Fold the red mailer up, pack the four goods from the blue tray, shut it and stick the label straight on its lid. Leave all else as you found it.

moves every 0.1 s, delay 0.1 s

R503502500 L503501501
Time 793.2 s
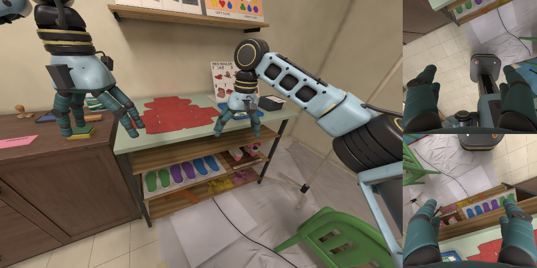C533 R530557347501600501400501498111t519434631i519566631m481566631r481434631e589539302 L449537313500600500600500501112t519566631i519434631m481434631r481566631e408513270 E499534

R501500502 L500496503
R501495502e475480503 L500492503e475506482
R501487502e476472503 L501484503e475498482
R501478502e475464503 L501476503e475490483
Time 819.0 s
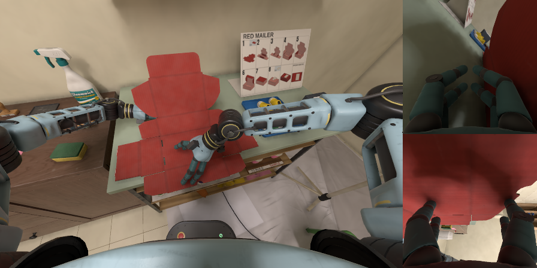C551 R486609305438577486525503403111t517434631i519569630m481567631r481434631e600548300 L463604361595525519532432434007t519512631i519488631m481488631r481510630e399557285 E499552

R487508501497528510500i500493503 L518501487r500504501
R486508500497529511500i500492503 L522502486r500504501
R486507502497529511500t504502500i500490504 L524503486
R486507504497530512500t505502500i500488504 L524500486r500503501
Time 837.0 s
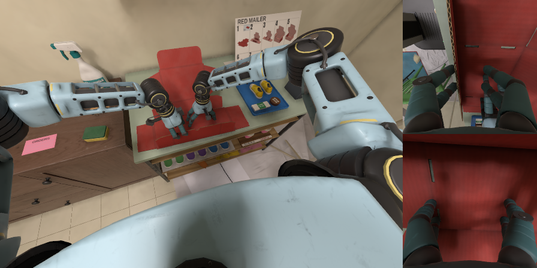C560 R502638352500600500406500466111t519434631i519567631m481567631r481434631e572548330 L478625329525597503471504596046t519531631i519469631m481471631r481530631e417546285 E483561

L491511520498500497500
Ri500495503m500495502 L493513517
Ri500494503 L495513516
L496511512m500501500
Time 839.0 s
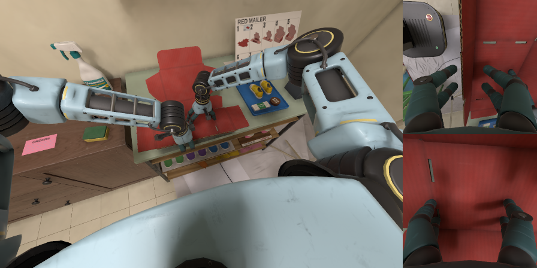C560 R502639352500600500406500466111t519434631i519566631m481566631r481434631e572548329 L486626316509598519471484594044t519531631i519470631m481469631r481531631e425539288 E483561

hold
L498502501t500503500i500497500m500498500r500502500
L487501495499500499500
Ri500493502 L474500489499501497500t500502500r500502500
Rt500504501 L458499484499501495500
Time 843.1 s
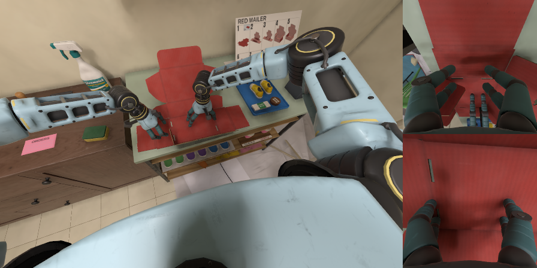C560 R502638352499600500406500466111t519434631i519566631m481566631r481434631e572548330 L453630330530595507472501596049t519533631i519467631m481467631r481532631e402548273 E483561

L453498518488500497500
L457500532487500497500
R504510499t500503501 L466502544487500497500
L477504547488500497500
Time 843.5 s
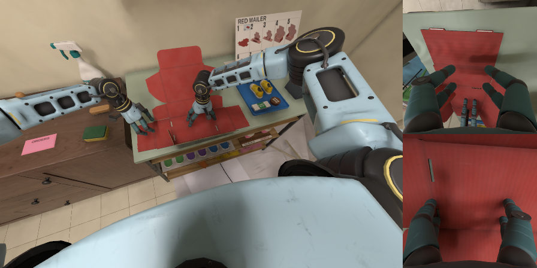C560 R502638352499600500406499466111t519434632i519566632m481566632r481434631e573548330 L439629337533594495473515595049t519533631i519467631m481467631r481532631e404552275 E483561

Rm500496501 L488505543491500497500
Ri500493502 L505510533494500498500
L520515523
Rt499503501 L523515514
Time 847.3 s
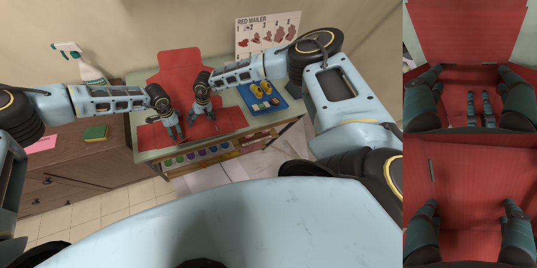C560 R502639351499600500406500466111t519434631i519566631m481566631r481434631e572548329 L473636336513599508472495596104t519561631i519441631m481435630r481568630e424549288 E483561

L498499501501500500500t500489500i500508500m500513501r500485502
L490495500505500498500t500488500i500511500m500515502r500484502
Rr500505501 L480490498508501494500t500489500i500510500m500513501r500486501
Rm500497501 L469488495509501491500t500496500i500504500m500505500r500489500
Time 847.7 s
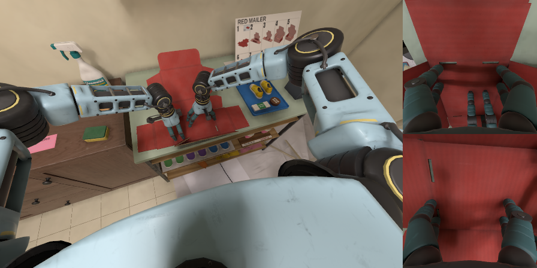C560 R502639351499600500406500466111t518434631i519566631m481566631r481434631e572548329 L472635336514599510472494596086t519550631i519448632m481446631r481556631e420547287 E483561

L457488491507501489500t500498500i500504500m500504500r500496500
Rm500497502 L451489489503501489500t500494500i500508500m500509500r500491500
Rt500503501r500504502 L463489489t500489500i500511500m500511500r500488500
L481486491t500489500i500511500m500511500
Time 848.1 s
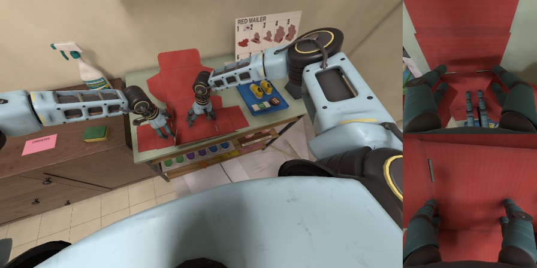C560 R502639351499600500406500466111t518434631i519566631m481566631r481434631e572548329 L459631334525595517472490595073t519544631i519455632m481453632r481547631e404546275 E483561

L497480495t500495500i500510500m500511500r500489500e474490471
Ri500494502 L503476498498497500500t500495500i500504500m500504500r500495500e479487475
L504473500494479501500i500504500m500505500r500495500e485480480
L504472502490459502500t500498499i500503499m500503499
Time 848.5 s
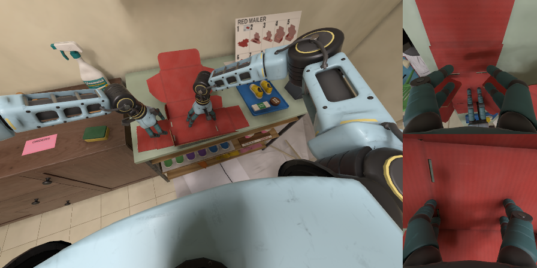C560 R502639351499600500406499466111t518434631i519566631m481566631r481434631e572548329 L456624331527595517471491595055t519535631i519465632m481463632r481536631e402541273 E483561

Rr500504502 L505476504488450503500t500493499i500512498m500512498r500489498
Rm500496501 L506483508489450503500t500497499i500504499m500503499r500496499
Rt501502501 L506488510490454503500t500500501i500499500m500500501r500501500
L506491512490456503500t500503501m500497501
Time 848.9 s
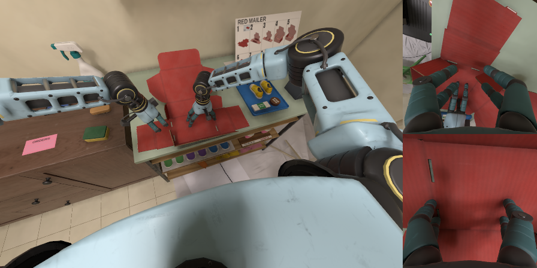C560 R502639352499600500406500466111t518434631i519566631m481566631r481434631e572548330 L457616332516597517429500570042t519530630i519471630m481470630r481529630e407535276 E483561

Rm500497501 L507493513490458503500
L508496514490458503500t500501500m500499500e504492500
Rt500503501 L508498516491458503500e505493501
L508499517491458503500
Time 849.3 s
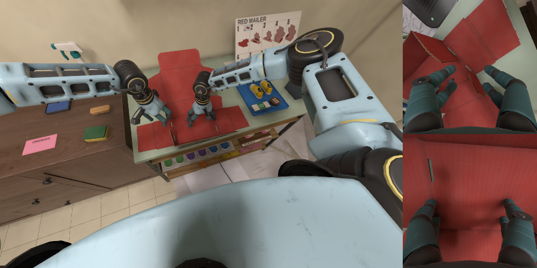C560 R502639351499600500406500466111t519434631i519566631m481566631r481434631e572548329 L459614335507599511405503531049t519533631i519467631m481467631r481533631e416532282 E483561

L508499518491456503500
Rm500497501 L508500518490456503500
L507500514493466502500
hold
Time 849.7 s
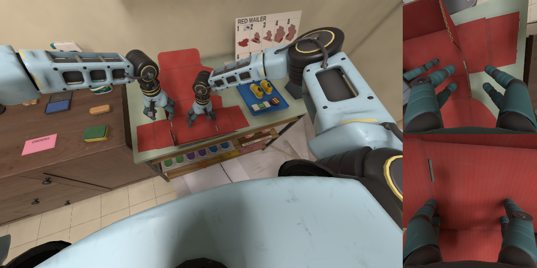C560 R502638351500600500406500466111t519434631i519566631m481566631r481434631e572548329 L461613340500600502401501484050t519533631i519467631m481467631r481533631e425533287 E483561

Ri500494502
Rt499502501
hold
Rr500505501
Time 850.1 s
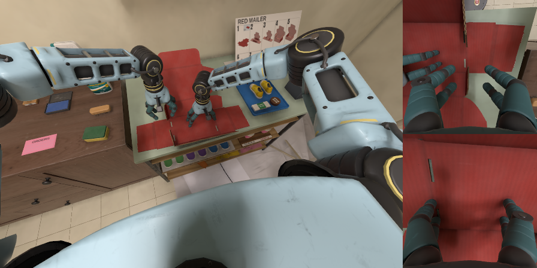C560 R502638351500600500406500466111t518434631i519566631m481566631r481434631e572548329 L462613341500600501404500472050t519533631i519467631m481467631r481533631e426533287 E483561

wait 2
Rt500503501 L500502504
Ri500495503
L500502504
Rr500504502
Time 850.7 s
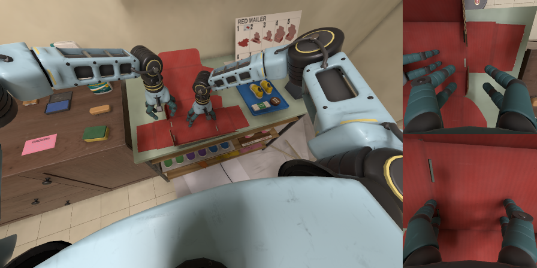C560 R502638351499600500406500466111t518434631i519566631m481566631r481435631e572548329 L462613341500600501404500473050t519533631i519467631m481467631r481533631e426533287 E483561

hold
Ri500494502
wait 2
Rt501502501 L502516506t500495500i500505500m500505500r500495500
Rr500504502 L503532508499500500500
L504545509t500495500i500505500m500505500r500495500
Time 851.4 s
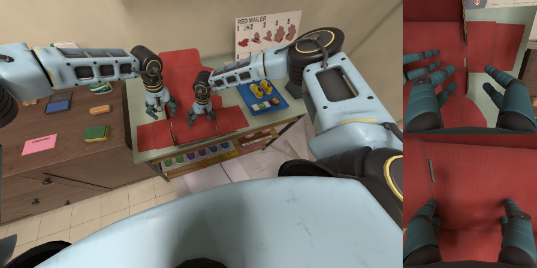C560 R502638351499600500406500466111t519434631i519566631m481566631r481434631e572548329 L462615342500600501404500473046t519531631i519469631m481469631r481532631e427535288 E483561

Ri500494501 L504549507t500498500i500502500m500502500r500498500
Rt500502501m500497502 L503541505t500494498i500508498m500509498r500491498
L503531504t500499500i500501500m500501500r500499500
L502518503t500495499i500507499m500508499r500493499
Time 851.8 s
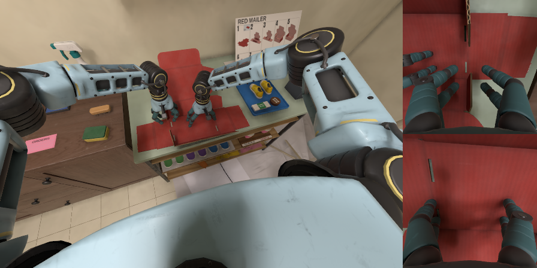C560 R502638351500600500406500466111t519434631i519566631m481566631r481434631e572548329 L463628343500600499404500473035t519526631i519474630m481475631r481526631e430543290 E483561

L502510503t500501501i500499501m500499501r500501501
hold
Ri500495502 Lt500496501i500503501m500504501r500496501
Rm500497501 Lt500495500m500505500r500495500
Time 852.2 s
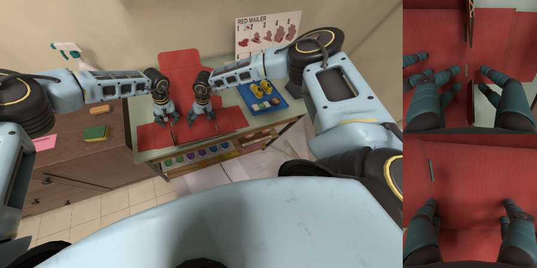C560 R502638351499600501406500466111t519434631i519566631m481566632r481434631e572548329 L463631343500600500404500473034t519525631i519475631m481476631r481525631e430544291 E483561

Lt500494500i500505500m500506500
Ri500495503 Lt500494500i500505500m500506500r500494500
Lt500494500i500505500m500506500r500495500
Rr500504501 Lt500494500i500505500m500506500r500495500
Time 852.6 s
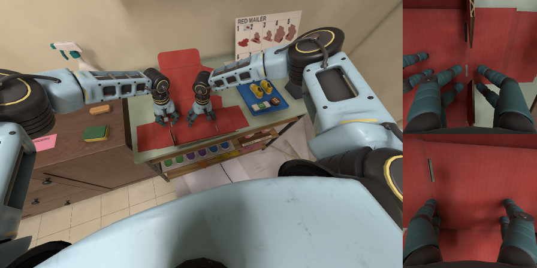C560 R502638351499600501406500466111t519434631i519566631m481566631r481434631e572548329 L463631343500600500404500473021t519518631i519481631m481482631r481519631e430544291 E483561

Rt499503501m500497501 Lt500494500i500505500m500506500r500495500
Rr500504501 Lt500494500i500505500m500506500r500495500
Rm500497500 Lt500494500i500505500m500506500r500495500
Lt500494500i500505500m500506500r500495500
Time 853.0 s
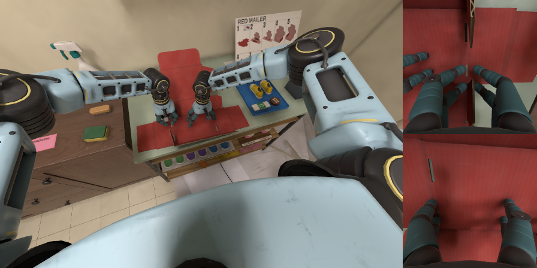C560 R502638351499600500406500466111t518434631i519566631m481566631r481434631e572548329 L463631343500600500404500473008t519511631i519486631m481489631r481513631e430544291 E483561

Ri500494502 Lt500494500i500505500m500506500r500495500
Rm500496501 Li500505500r500495500
Li500505500m500501500r500499500
Rt500502501 Lt500498499i500502499m500504498r500497499
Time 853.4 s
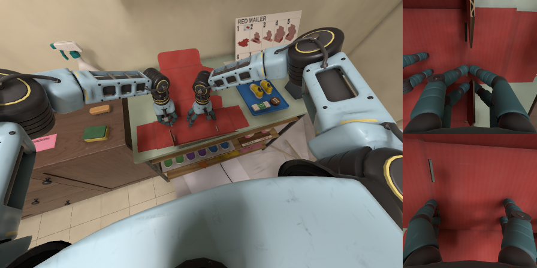C560 R502638351500600500406500466111t518434631i519566631m481566630r481434631e572548329 L463631343500600500404500473000t519505632i519491632m481493632r481510632e430544291 E483561

Rm500497502 Lt500492496i500510495m500513494r500488494
Lt500485491i500521487m500524486r500476487
Rt501502501 Lt500478486i500532478m500533476r500467477
Ri500494502 Lt500478486i500532477m500534475r500466476
Ri500494501
hold
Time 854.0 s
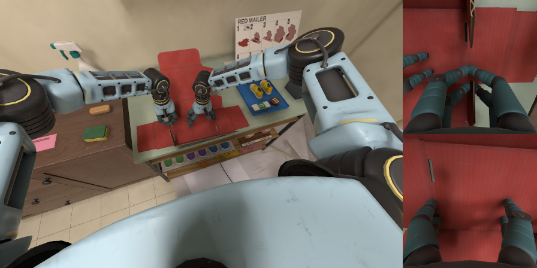C560 R502638351499600500406500466111t519434631i519566631m481566631r481434631e572548329 L463631343500600500404500473000t519503630i519493630m481495631r481508631e430544290 E483561

Rt500503500
Ri500495502
hold
hold
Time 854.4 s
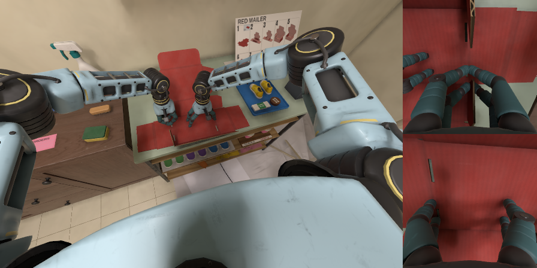C560 R502638351499600500406500466111t519434630i519566631m481566631r481434631e572548329 L463631343500600500404500473000t519503630i519493630m481495631r481508631e430544290 E483561

R503495499t500502501 L501504499t500480487i500530479m500532477r500468478
R504480499500498500500t500507501i500490501m500492501r500508501 L502506497t500482489i500528482m500529480r500471481
R510465495502489501500t500514500i500486500m500487500r500513500 L503508494t500483490i500526484m500527482r500472483
R517453491505477503500t500512500 L503510493t500484491i500524485m500526483r500474484
R529446487508464505500t500511500i500490499m500491499r500510499 L503512492t500485491i500523486m500525484r500475485
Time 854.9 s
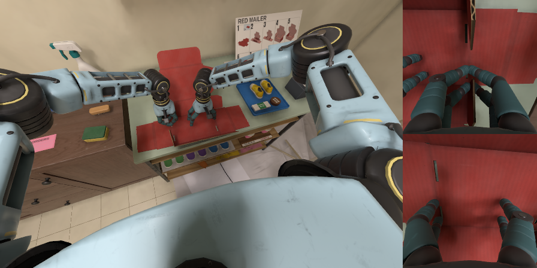C560 R503632350499600501408499461095t519444631i519556632m481557632r481443632e578543327 L464632342500600500404500473000t519503630i519493630m481495631r481508631e429544290 E483561

R540444485510456506500t500512500i500489500m500490500r500510500 L503513493t500486492i500523487m500524485r500476486
R556452487510451506500t500512500i500488500m500489500r500511500 L503516494i500522487
R569465488511449506500t500511500i500488500m500489500r500512500e564489463 L503518495t500487493i500521488m500522487r500478487
R577485487511447506500t500510500i500488500m500489500r500511500e568506453 L502520497
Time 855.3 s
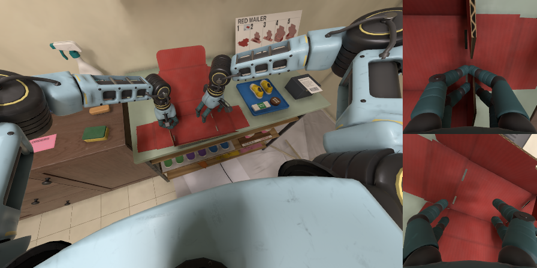C560 R515615346489599510435501424069t519458631i519544631m481546632r481455631e601538317 L464635340500600501404500473000t519503630i519493630m481495631r481508631e429545290 E483561

R579502484511447507500t500505500i500495500m500489500r500511500e565524444 L501520499
R576520479511447507500t500505500i500495500m500496500r500505500e556534438 L500516501r500477488
R570531476511448507500i500497500m500495500r500504500
R556539476510454506500t500504499i500495499m500496499r500504499
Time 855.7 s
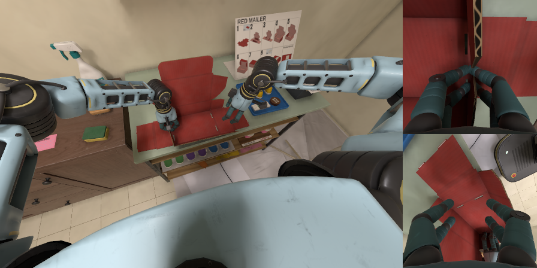C560 R538615341475596512485509401054t519466631i519536631m481537632r481465631e624550293 L464638339500600501404500472000t519503630i519493630m481496631r481509631e429547291 E483561

R540540480508461505500t500509499i500486498m500486498r500514498
R523530487505474503500t500499500i500499500m500498500r500501500
R511518494t500498500
hold
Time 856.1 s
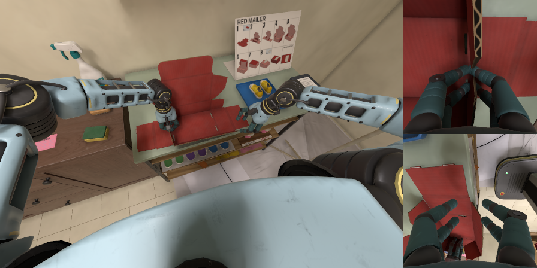C560 R550626335466593509523518404042t519470631i519528630m481529631r481472631e629554282 L464638340500600501404500472000t519503630i519493630m481496631r481509631e429547291 E483561

Rt500498500
hold
hold
R498512506501499500500
R494521509503499501500
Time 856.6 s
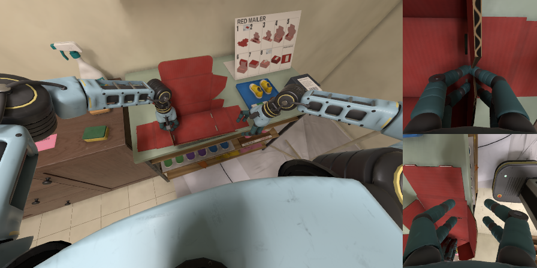C560 R551627334465593509526519405049t519467631i519533631m481533631r481467631e629554282 L464638339500600501404500472000t519503630i519493630m481496631r481509631e429547291 E483561

R485525508503499501500
R477521507
R477513513499500500500e478493547 Le478500493
R482506522496500499500e474493548
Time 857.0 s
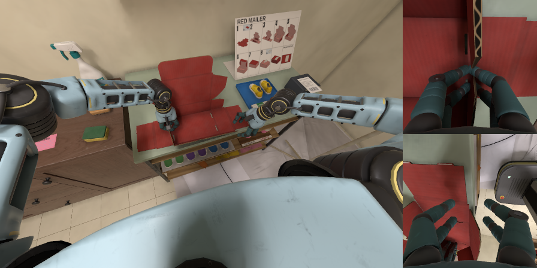C560 R546633336465593512526522406049t519467631i519533631m481533631r481467631e625553291 L464638339500600501404500472000t519503630i519493630m481496631r481509631e429547291 E483561

R485500529492500498500e471493549
R485497531489499498500
R480493528486500497500
R475491524485500497500
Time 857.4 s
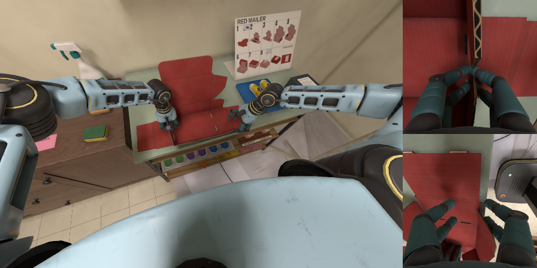C560 R541633344467594505527514405049t519467631i519533631m481534631r481467631e618552302 L464638339500600501404500472000t519503630i519493630m481496631r481509631e429547291 E483561

R469490518488500497500
R464492512492500498500m500498499
R461497506496500497500
R460502502499500496500m500498499
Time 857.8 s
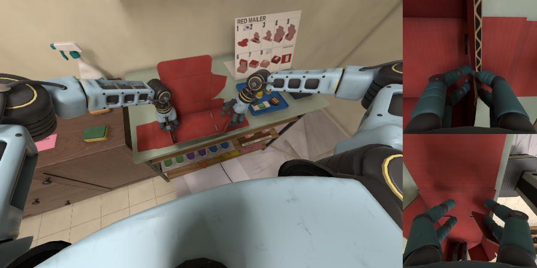C560 R531630348470595493527501404049t519467631i519533631m481533631r481467631e609551312 L464638339500600501404500472000t519503630i519493630m481496631r481509631e429547291 E483561

R461507497501500494500m500499500
R464510492502500491500
R470512488503500490500e450488530
R477513487503500491500e453490526
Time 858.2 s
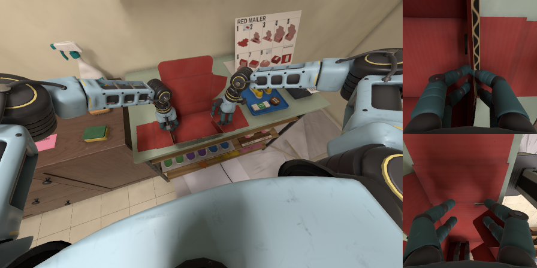C560 R520632347478597493527500404049t519467631i519533631m481532631r481467631e599550320 L464638339500600501404500472000t519503630i519493630m481496631r481509631e429547291 E483561

R486510490502500494500e461491520
R495506496501500498500e471491514
R510498507499500504500m500501501e492493504
R525491517497500510500m500502501
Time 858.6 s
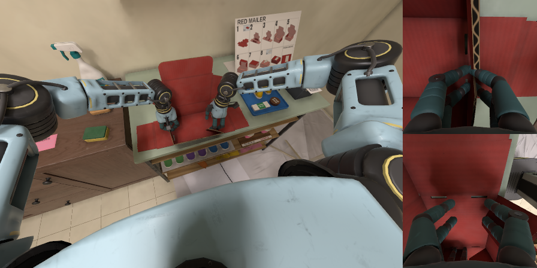C560 R515634343484599496527500404049t519467631i519533631m481531631r481467631e596549322 L464638339500600501404500472000t519503630i519493630m481496631r481509631e429547291 E483561

R543488520496500512500
R555490518496500512500m500502500
R556494521
R550497529
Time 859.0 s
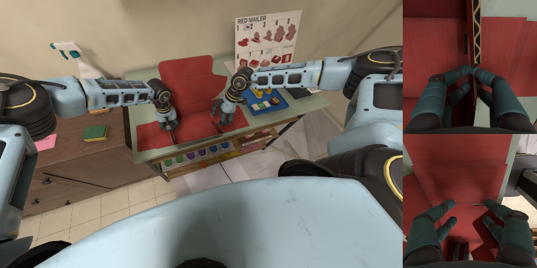C560 R528630348473596493527500404049t519467631i519533631m481533631r481467631e609550313 L464637339500600501404500472000t519503630i519493630m481496631r481509631e429546291 E483561

R540501543
R532503554
R518505556
R504508551
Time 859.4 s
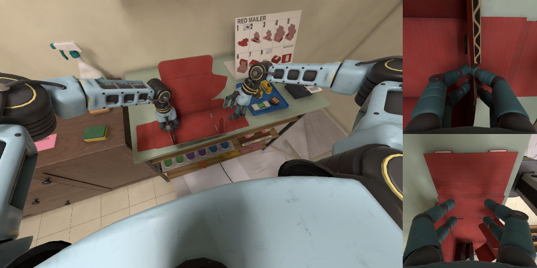C560 R540629361470595492527500404049t519467631i519533631m481533631r481467631e607552314 L464637339500600501404500473000t519503630i519493630m481495631r481509631e429546291 E483561

R487513533e461497528
R474517516
R476515505
R484511501500500500500
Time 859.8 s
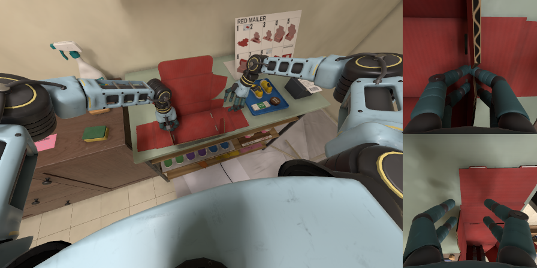C560 R537633370470595491527500404049t519467631i519533631m481533631r481467631e599554320 L464638339500600501404500472000t519503630i519493630m481495631r481508631e429547291 E483561

hold
hold
hold
hold
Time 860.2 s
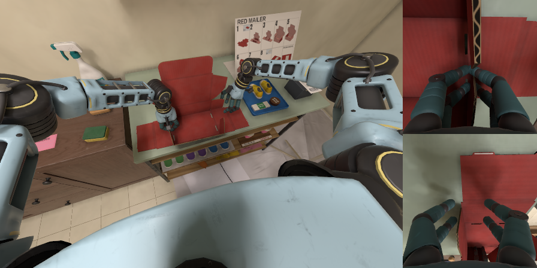C560 R534634370471595492527500404049t519467631i519533631m481533631r481467631e598554320 L464638339500600501404500472000t519503630i519493630m481495631r481508631e429547291 E483561

hold
hold
R499502502
R498503502
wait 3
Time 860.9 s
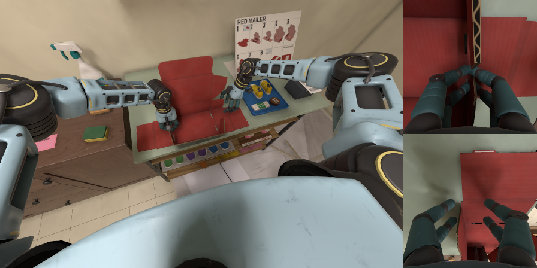C560 R534634370471595492527500404049t519467631i519533631m481533631r481467631e598554320 L464638339500600501404500472000t519503630i519493630m481495631r481508631e429547291 E483561

hold
R502503493
R505504484
R506505477
R504506474
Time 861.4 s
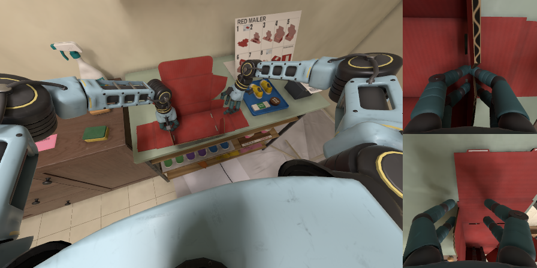C560 R535635366471595492527500404049t519467631i519533631m481533631r481466631e601554318 L464638339500600501404500472000t519503630i519493630m481495631r481508631e429547291 E483561

R500505472
R494504471
R488502471r500502500
R482499473t500499500i500501500
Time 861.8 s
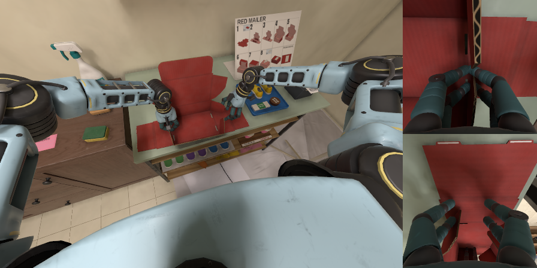C560 R534635357471595492527500404049t519467631i519533631m481533631r481465631e606553315 L464638339500600501404500473000t519503630i519493630m481495631r481508630e429547291 E483561

R476491476
R472485480m500501500r500502499
R469488485500500498500i500501500
R468496490501499494500t500494500i500506500m500507500r500496499
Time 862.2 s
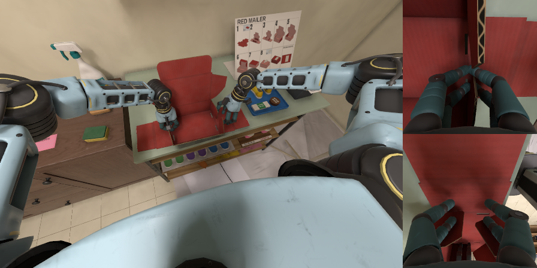C560 R526631349471595492527500404051t519466631i519533631m481534631r481466631e606551315 L464638339500600501404500473000t519503630i519493630m481495631r481508631e429547291 E483561

R468505493502499492500t500493500i500508500m500509500r500492500e452485530
R470509496502500491500t500495500i500506500r500493500e446486531
R474511497502500491500t500488500i500513500m500517499r500483500e447490528
R479512499502500492500t500495500i500506500m500511499r500489500
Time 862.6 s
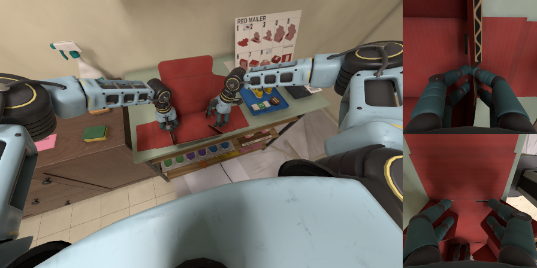C560 R517632347480598494527500404066t519459631i519541631m481543631r481458631e596549322 L464637339500600501404500473000t519503630i519493630m481495631r481508630e429546291 E483561

R483513499502500494500t500485500i500516500m500522497r500477498
R487512500502500496500t500488500m500520497r500480497
Ri500511500m500519497r500482497
R497505501500500499500t500504499i500496499m500499500r500503500
